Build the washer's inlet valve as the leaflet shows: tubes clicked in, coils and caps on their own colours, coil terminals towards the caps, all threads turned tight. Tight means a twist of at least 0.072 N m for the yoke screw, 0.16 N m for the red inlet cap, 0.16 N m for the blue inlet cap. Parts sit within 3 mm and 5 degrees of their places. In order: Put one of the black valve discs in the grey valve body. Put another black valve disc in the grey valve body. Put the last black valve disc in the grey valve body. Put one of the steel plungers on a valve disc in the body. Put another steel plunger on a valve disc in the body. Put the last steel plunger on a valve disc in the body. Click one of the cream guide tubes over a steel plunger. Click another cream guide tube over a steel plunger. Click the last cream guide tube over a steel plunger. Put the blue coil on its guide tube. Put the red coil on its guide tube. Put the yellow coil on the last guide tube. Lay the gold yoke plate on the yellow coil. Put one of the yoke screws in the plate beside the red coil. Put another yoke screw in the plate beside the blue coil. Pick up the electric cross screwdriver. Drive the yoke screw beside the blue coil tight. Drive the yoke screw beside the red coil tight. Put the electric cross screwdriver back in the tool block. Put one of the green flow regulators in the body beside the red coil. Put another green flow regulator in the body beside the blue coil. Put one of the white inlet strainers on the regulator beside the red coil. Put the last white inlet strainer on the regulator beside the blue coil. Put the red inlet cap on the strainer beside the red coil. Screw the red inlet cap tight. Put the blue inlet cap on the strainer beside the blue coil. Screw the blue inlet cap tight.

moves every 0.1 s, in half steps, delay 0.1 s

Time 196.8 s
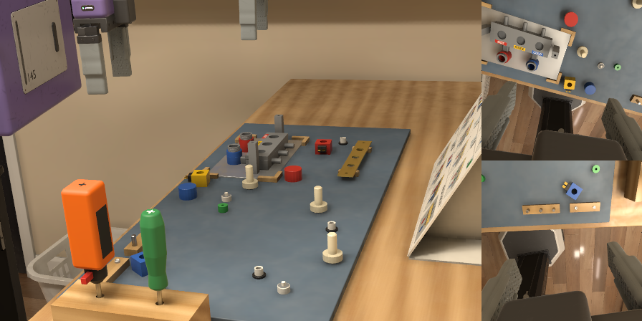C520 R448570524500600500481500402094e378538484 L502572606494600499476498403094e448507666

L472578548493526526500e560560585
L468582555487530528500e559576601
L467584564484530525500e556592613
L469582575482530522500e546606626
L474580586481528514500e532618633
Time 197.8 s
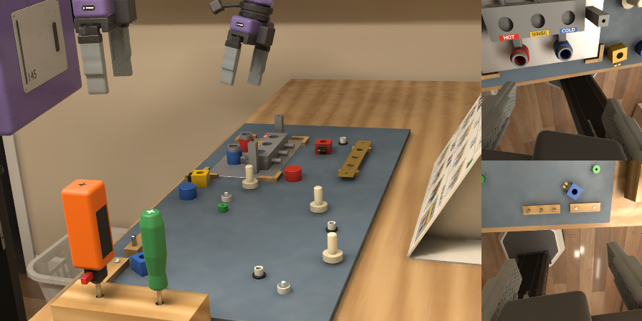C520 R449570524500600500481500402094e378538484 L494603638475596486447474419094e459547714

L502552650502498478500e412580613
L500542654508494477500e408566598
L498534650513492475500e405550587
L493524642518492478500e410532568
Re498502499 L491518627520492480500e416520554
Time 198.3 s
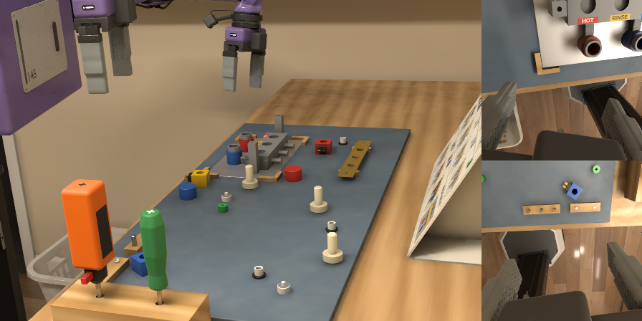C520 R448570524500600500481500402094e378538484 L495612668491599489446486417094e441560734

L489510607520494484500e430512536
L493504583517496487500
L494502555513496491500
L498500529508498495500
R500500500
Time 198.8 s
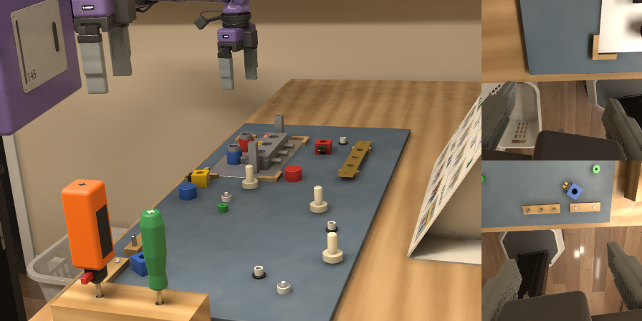C520 R448570524500600500481500402094e378538484 L493613684500600499448499415094e430561740

hold
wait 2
R500500500
R508506503499506502500
R522520509499518502500
R545538519498534503500e543480511
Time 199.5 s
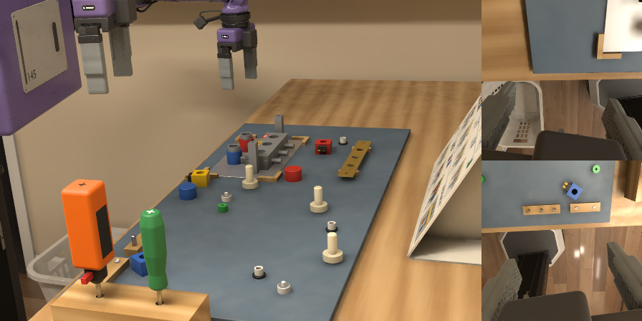C520 R449571525500600499478499402094e379537484 L493613685500600500448500415094e430561740

R566562530495548504500e568478517
R587584543493558503500e591480524
R599610560493562500500e610488532 L500502500
R604628575495562497500e620502538
R598640588499558494500e623518542
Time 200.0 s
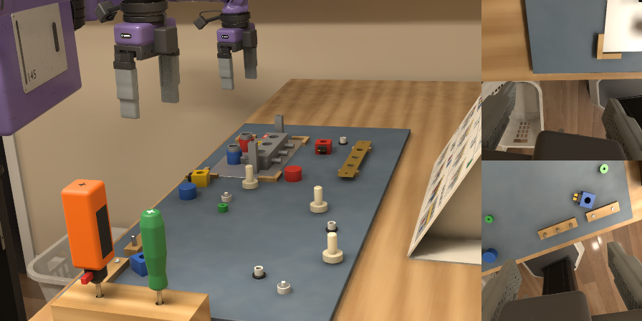C520 R465588533496600496444494417094e397533489 L494613685500600500448500415094e430561740

R585640594503552492500e614530544
R567628592505542492500e598540540
R549604580507530493500e574538533
R529570559507520493500e547532520
R515538533
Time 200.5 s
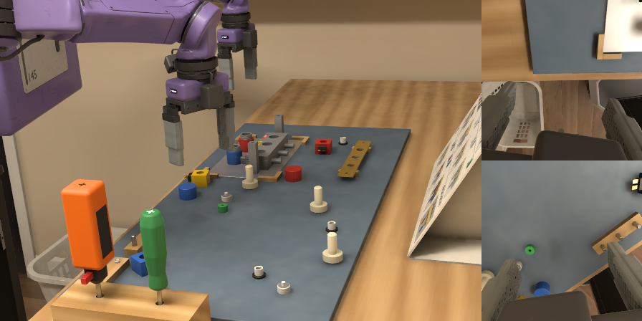C520 R479611549498600498423498436094e417539497 L494613685500600500448500415094e430561740

hold
hold
hold
hold
B498500503
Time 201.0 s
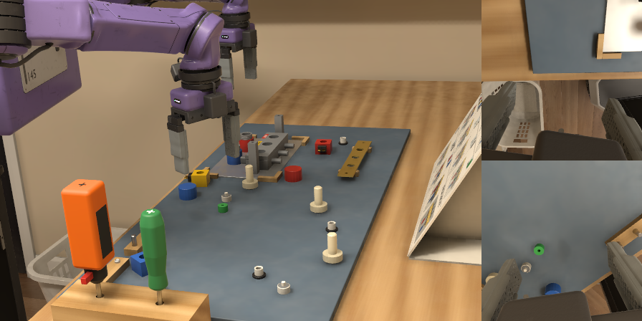C520 R480613551500600500422500438094e418541497 L493613685500600500448500415094e430561740

B493500513
B485500528
R498496503 L495498504 B477499545
B470498558
L493498507 B465498569
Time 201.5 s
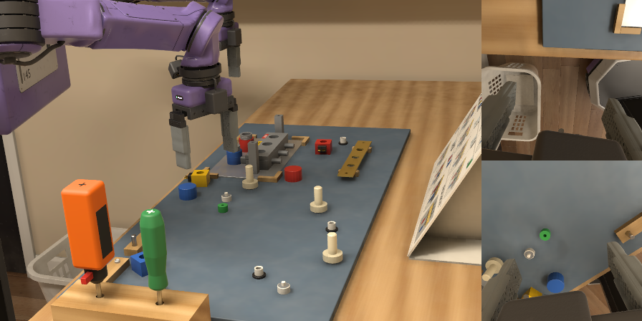C520 R479613562500600500428500431094e420541501 L481613696500600500456500410094e417561744

R498498503 B460497574
B458497579
B457497580
R497500501500498500500 B459497577
R500500500 B462497572
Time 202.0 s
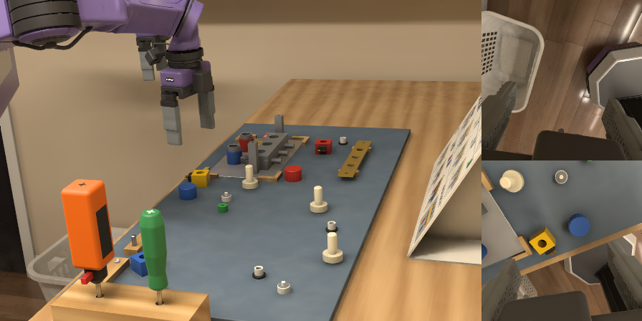C520 R468613597500600500451500413094e430541524 L431613726500600500483500401094e352561753

B466498564
B472498551
R503502495 B479499537
L504500498 B488499523
L507500497 B497500508
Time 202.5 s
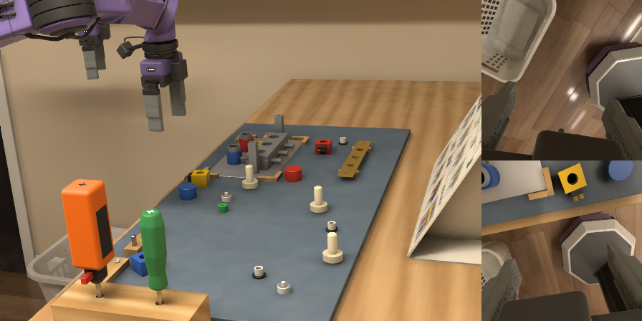C520 R457613614500600500466500406094e432541536 L399613736501600500500500400094e316561750

R504502498500502500500 B507500502
R506502499 B518500500
B530500501
B541500502
L505504503 B550500503
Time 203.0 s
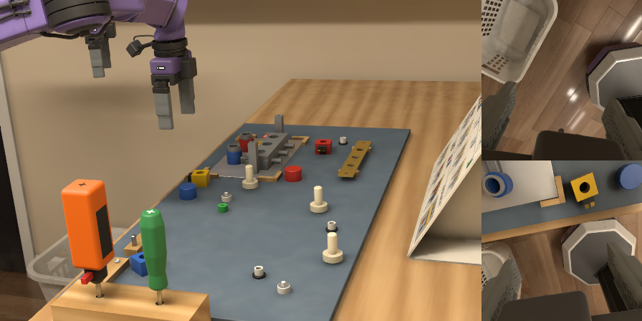C520 R466613617501600500466500406094e442540539 L409613739500600500500500400094e326561753

B557500503
B564500502
B569500502
B573500501
B574500502
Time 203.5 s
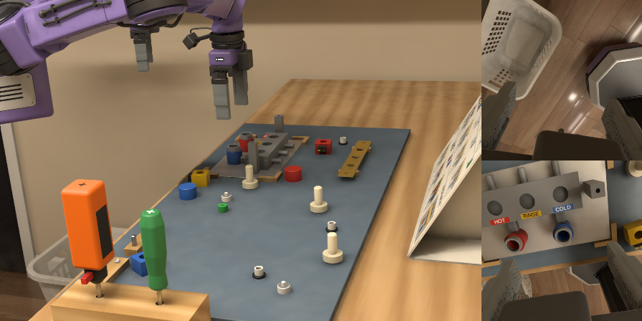C520 R497613629500600500466500406094e472540551 L438613751500600500500500400094e356561764

B574500501
B571500501
B568500501
B562500501
L498498499 B555500501
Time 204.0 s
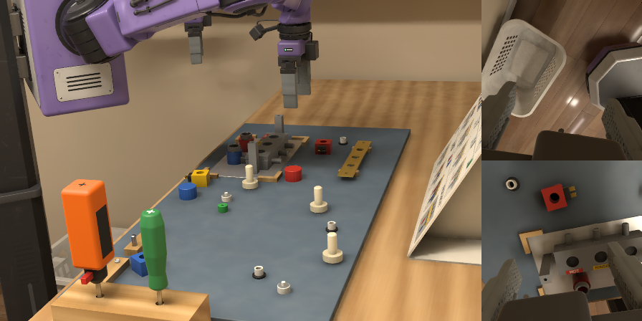C520 R530613642500600500467500406094e505540564 L471613763500600500501500400094e388561776

B546500501
B536500501
B525500500
B514500500
hold
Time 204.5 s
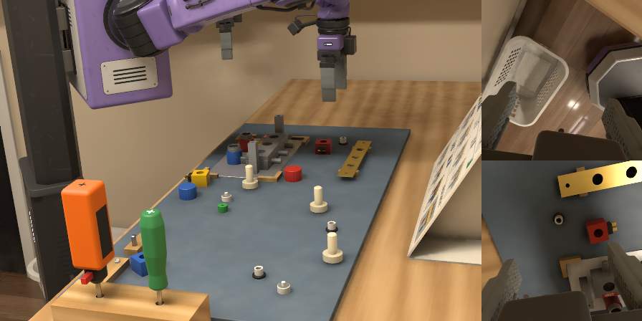C520 R545613648500600500467500406094e521540570 L486613769500600500501500400094e403561782

hold
hold
hold
hold
hold
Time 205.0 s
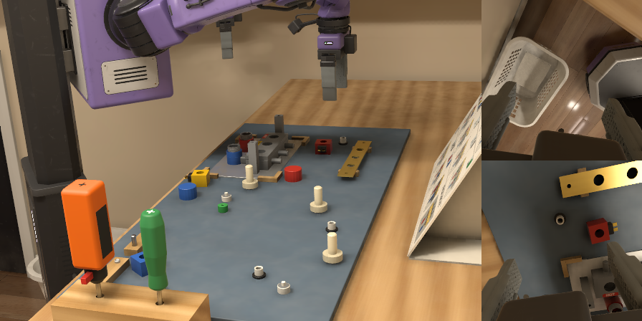C520 R545613648500600500467500406094e521540570 L486613769500600500501500400094e403561782

hold
hold
R500512500500500500460
R501526498500500500460
R503554499500500500460
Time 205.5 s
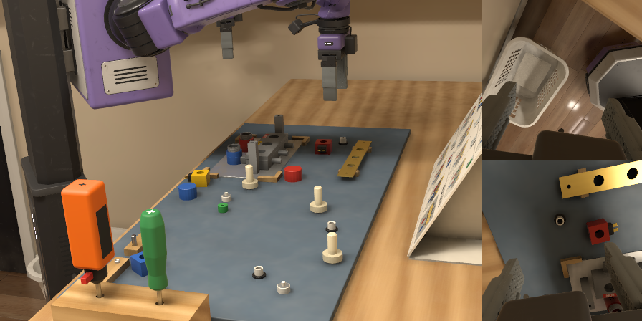C520 R545614648500600500467500406058e521541570 L486613769500600500501500400094e403561782

R503572499500500500476
R503582499e512538507
R503576499
R503560499
R501540498
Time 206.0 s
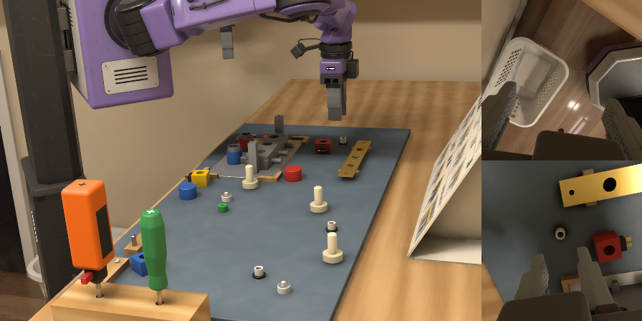C520 R545629648500600499467500406034e523547572 L486613769500600500501500400094e403561782

R501522498
hold
hold
hold
R504510498
R508520495
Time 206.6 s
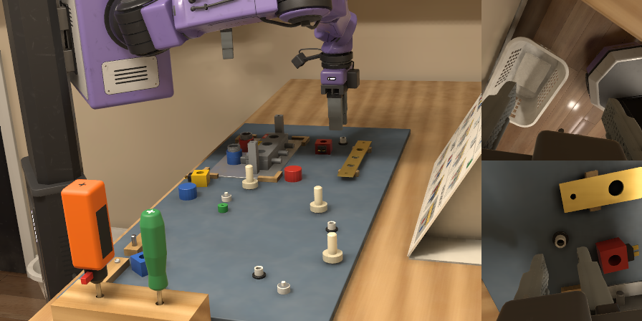C520 R546632648500600500467500406034e523548572 L486613769500600500501500400094e403561782

R513534494
R516540494
R512540496502500501500e503522502
R507530497e503522499
R501518498
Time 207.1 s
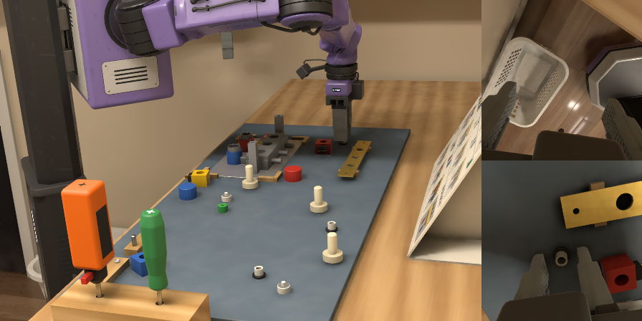C520 R548638647500600500467500406034e524551573 L486613769500600500501500400094e403561782

R500508500500500500466
hold
hold
hold
R500496500
R498482499
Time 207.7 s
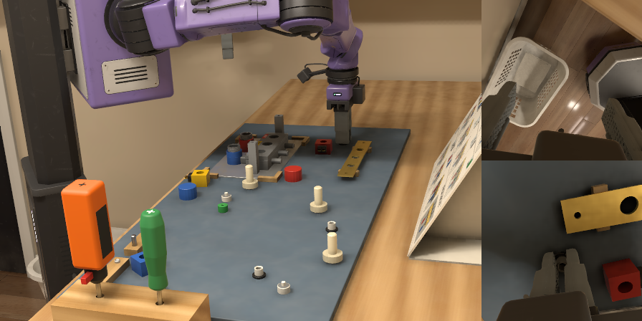C520 R548640647500600500467500406012e524553573 L486613769500600500501500400094e403561782

R497458498
R488420497
R473388497e482450472
R443382493e476446463
R413396488e472450459
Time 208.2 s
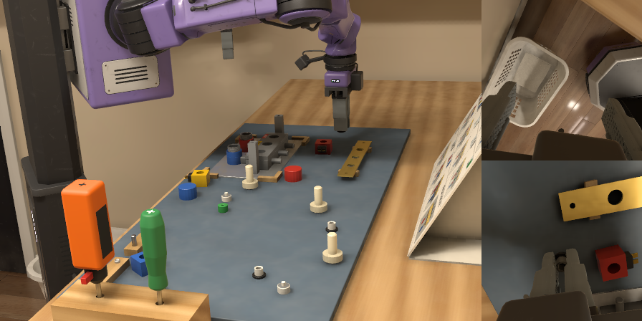C520 R546627646500600501467501406012e522545569 L486613769500600500501500400094e403561782

R378430484e472460459
R355464482e476472463
R349498480e484486473
R361522481e492496483
R398546485
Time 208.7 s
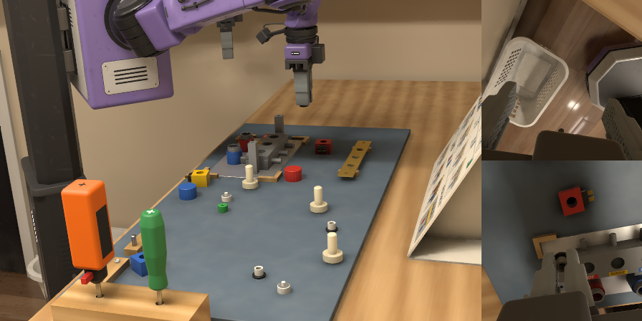C520 R522617644501600500467501406012e517540562 L486613769500600500501500400094e403561782

R435562490
R467562496
R487552499
R494532498
R498516499
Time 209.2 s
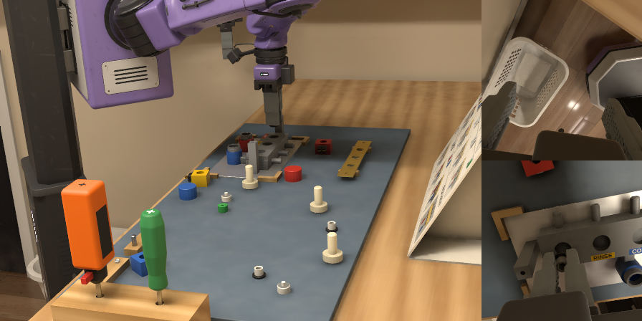C520 R511627642500600500467500406012e519543564 L486613769500600500501500400094e403561782

hold
hold
hold
R500506500
R497510501
R497516501
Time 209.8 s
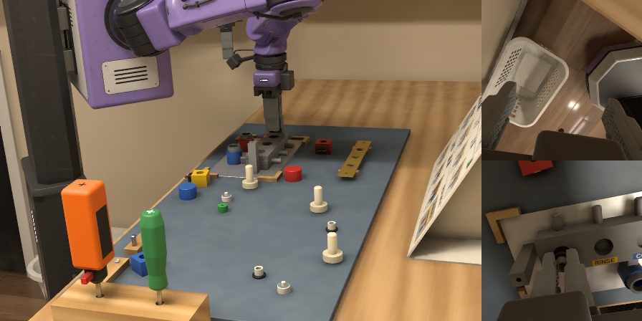C520 R510629642500600500467500406012e519544564 L486613769500600500501500400094e403561782

R498518499e504514498
R500520500
R500518500
R500512500
hold
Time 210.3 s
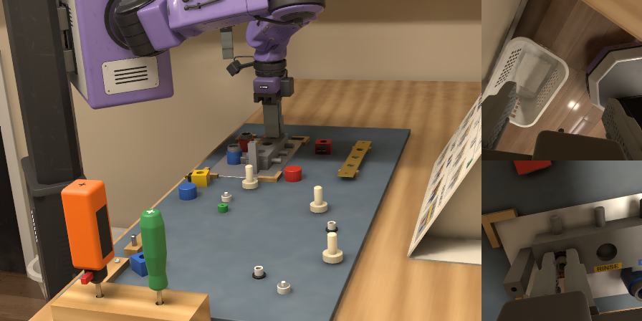C520 R510632642500600500467500406012e520546565 L486613769500600500501500400094e403561782

hold
hold
R500500500500500500512
hold
hold
hold
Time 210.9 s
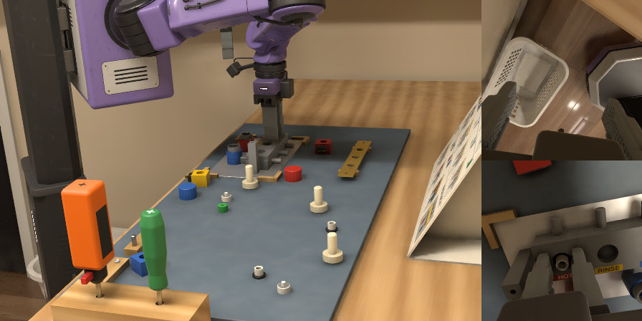C520 R510633642500600500467500406024e520546565 L486613769500600500501500400094e403561782

R500498500
R500482500
R500462500
R504434500
R513416501e482470479
R541416502500492500500e482474477
R573430504500482500510e487486483
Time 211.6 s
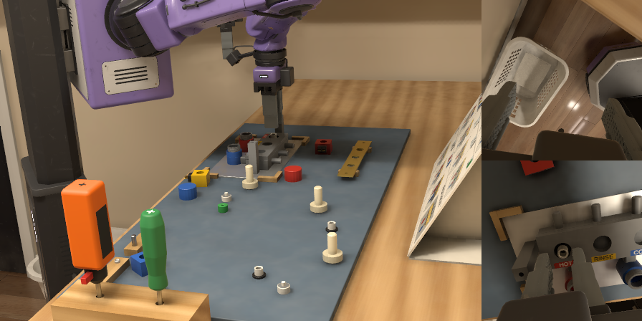C520 R511623642500600500467500406024e517541562 L486613769500600500501500400094e403561782

R613456505500468500500e497500493
R641476509500460500500e508510510
R660490509500454500500e516520520
R667496509500454500500e522522533
R669500510500454500500e527530543
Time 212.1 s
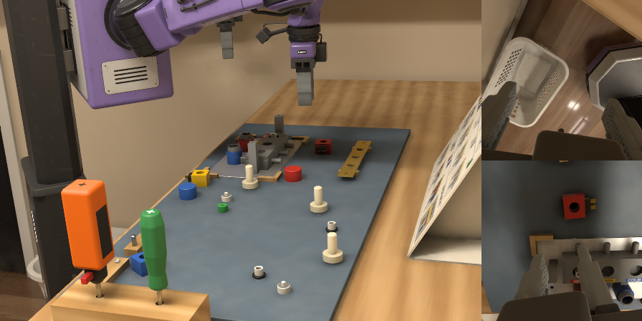C520 R535615644500600500489500401034e519543564 L486613769500600500501500400094e403561782

R669500510500454500500e528526553
R667502509499454497500e530530564
R663502508499456497500e530532573
R648502509499460497500
R628502507501466498500
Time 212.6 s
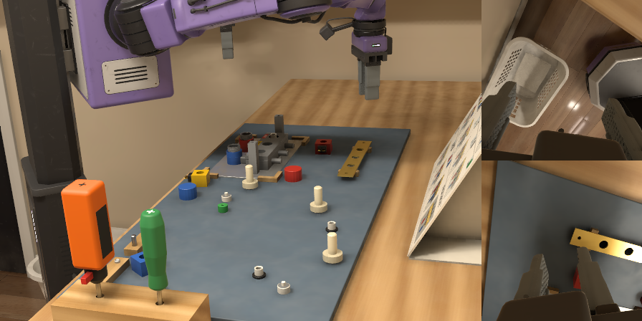C520 R568615645499600500520500402034e525548576 L486613769500600500501500400094e403561782

R596502506502474497500
R564500503500482496500
R534500502
R516500501499496497500
hold
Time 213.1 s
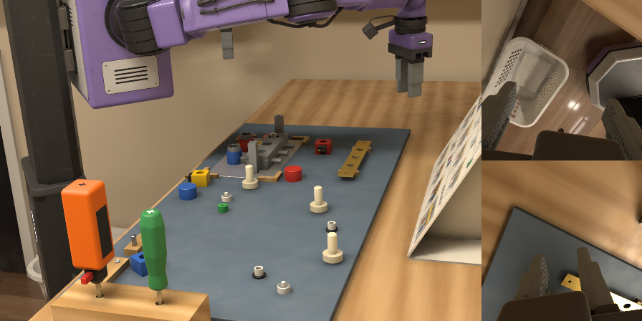C520 R584615646500600500535500406034e527551585 L486613769500600500501500400094e403561782

hold
hold
hold
B499500494
B496500483
B493500468
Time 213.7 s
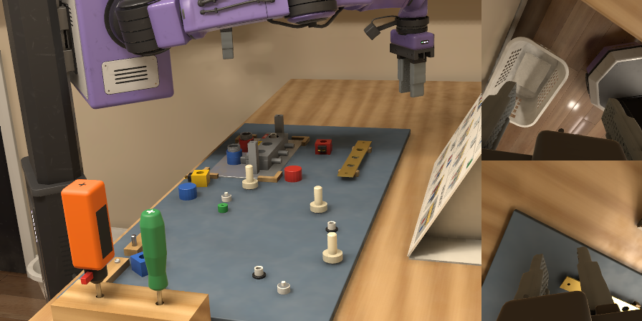C520 R584615644500600500534500406034e525551583 L487613769500600500500500400094e405561782

R499498494 L500498496 B491500455
B489501443
L502498497 B487501433
R499500497 B485501426
L501500498 B484501421
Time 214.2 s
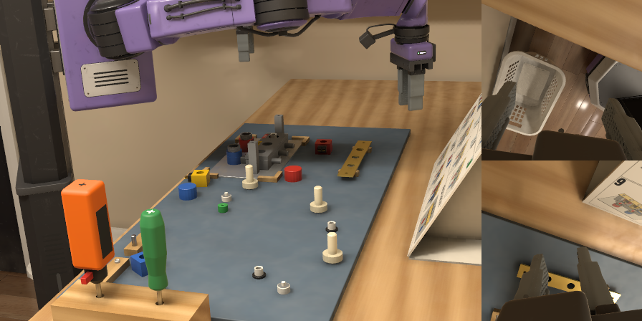C520 R578615617500600500519500402034e511551567 L501613755500600500485500401094e421561781

B483501418
B482501416
R498500499 B483501417
B484501420
B485501427
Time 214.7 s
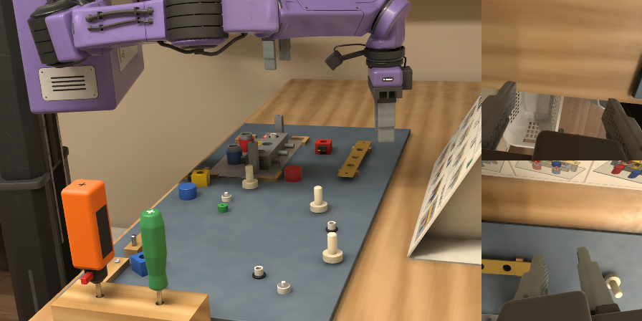C520 R552615567500600500489500401034e469551538 L521613722500600500455500410094e456561770

R502500501 B486501435
B488501445
B491501456
R502500504 L501500503 B494500470
L501500503 B497500484
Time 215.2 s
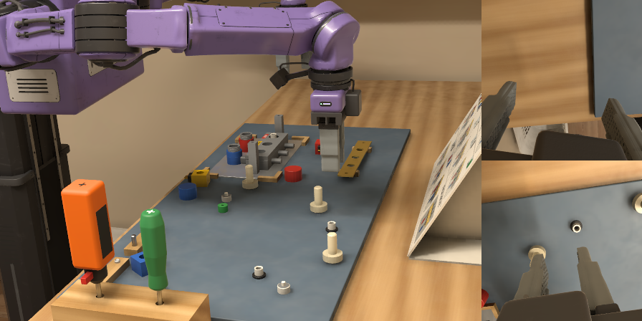C520 R528615541500600500469500405034e444551529 L528613698500600500439500421094e472561760

R504500505 L501500506
L500500504
hold
R500500500
hold
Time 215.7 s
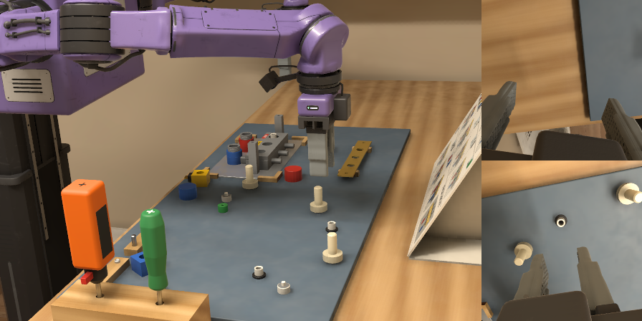C520 R526615539500600500468500405034e443551529 L528613697500600500437500422094e473561760

hold
hold
hold
R500518500
R499538497
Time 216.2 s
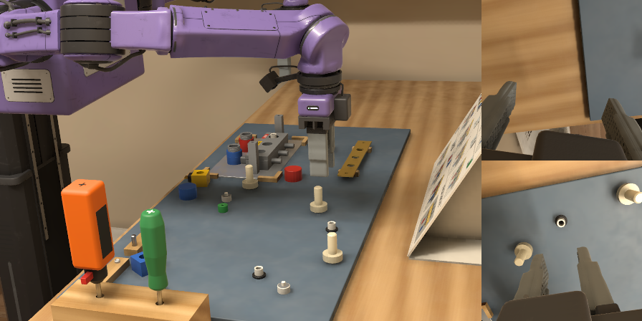C520 R526615539500600500468500405034e443551529 L528613697500600500437500422094e473561760

R499566497
R500582496
R499578497
R499560497e506532502
R500534500
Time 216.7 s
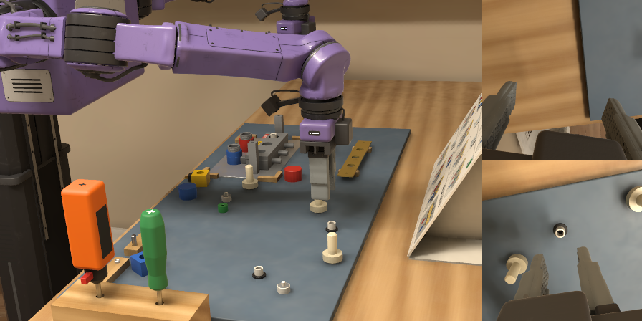C520 R526627539500600500467500405034e445555530 L528613697500600500437500422094e473561760

R500516500
hold
hold
hold
R504508498
R509518496
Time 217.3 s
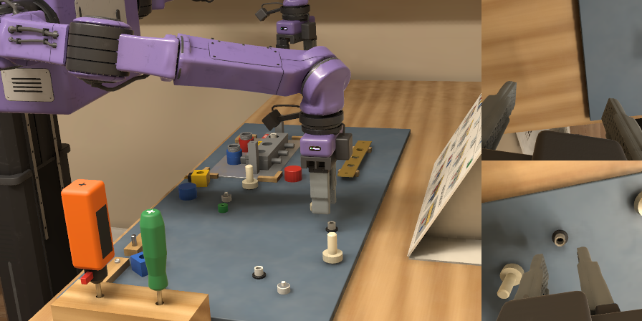C520 R526631539500600500468500405034e445558530 L528613697500600500437500422094e473560760

R515534495
R517542496
R512540496
R507532497
hold
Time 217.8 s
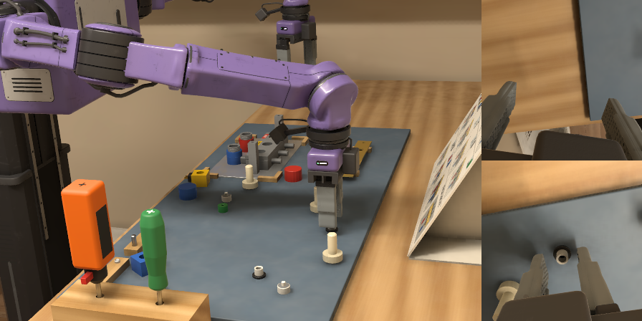C520 R529638538500600500468500405034e448562533 L528613697500600500437500422094e473560760

R500508500500502500466
hold
hold
R500500500
R500496500
R500480500
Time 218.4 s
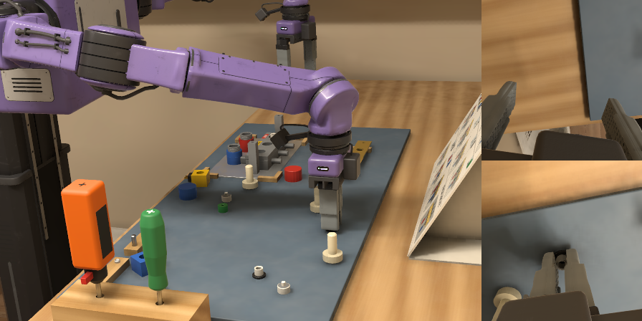C520 R529639538500600500467500406012e448562533 L528613697500600500437500422094e473560760

R499456502
R497418512e487464487
R491386530e484446485
R483380560e482442487
R476396591
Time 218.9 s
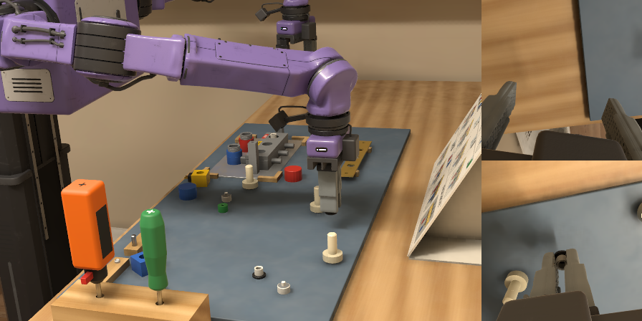C520 R529626540500600500467500406012e446555531 L528613697500600500437500422094e473561760

R466432625
R461464648e504462512
R457486662e512468522
R456496671e522474533
R455500673e530478543
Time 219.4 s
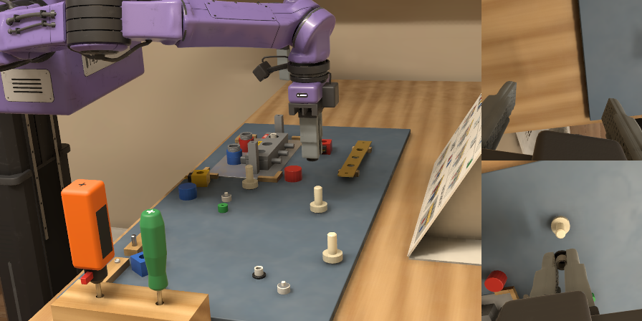C520 R522615566500600500467500406012e447546534 L528613697500600500437500422094e473561760

R455500673e536480551
R455500673e540482561
R456500671e542480572
R456500671e543482582
R455502668e542484588
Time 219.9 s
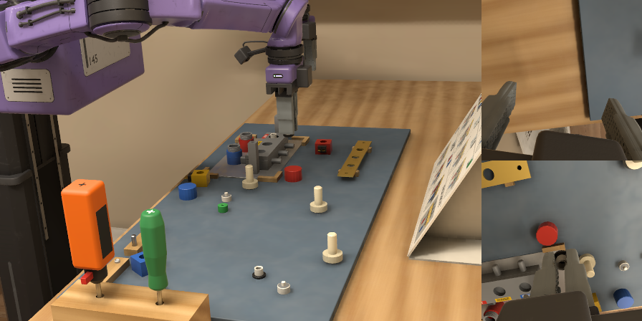C520 R514615600500600500467499406012e455542546 L528613697500600500437500422094e473561760

R457512658e541494592
R462526642e536504589
R473548603e531520571
R483562565e522530547
R491564530e516536524
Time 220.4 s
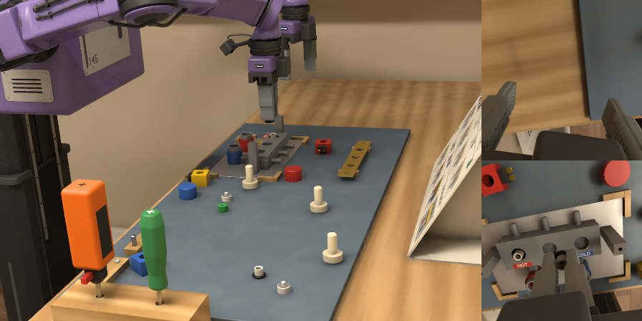C520 R508618627500600499467499406012e461542560 L528613697500600500437500422094e473561760

R498554511
R499534502
hold
hold
hold
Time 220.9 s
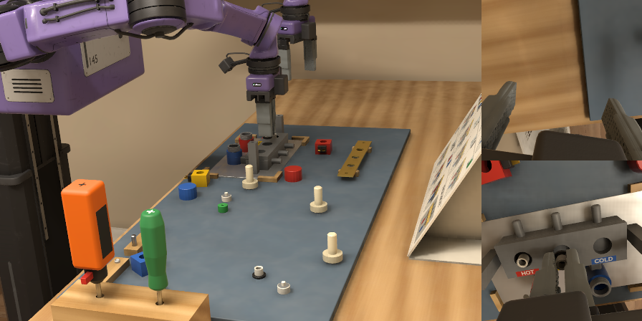C520 R506628631500600500467500406012e463547563 L528613697500600500437500422094e473561760

hold
R500504500
R497510501
R497518501
R497520501
R500522500
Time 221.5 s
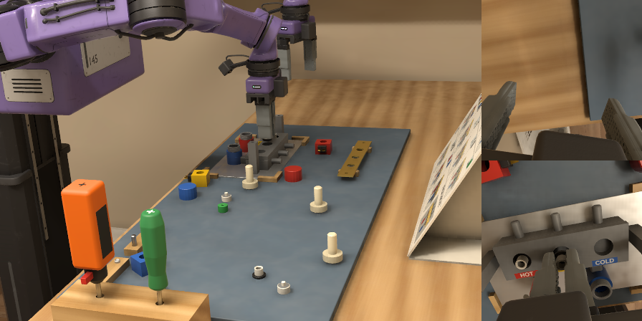C520 R506630631500600500467500406012e463548564 L528613697500600500437500422094e473561760

R500520500
hold
R500508500
hold
hold
